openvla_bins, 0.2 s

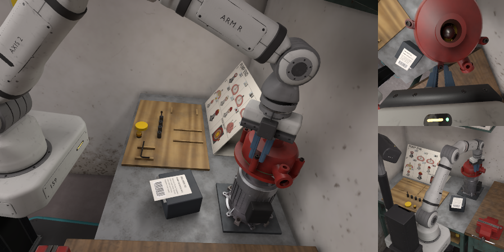R 161 66 536, -11 81 58, 88 34 -32, 13. Base. Camera 637, 11 -81 -58

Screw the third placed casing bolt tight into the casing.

129 128 128 131 109 115 1 128 128 128
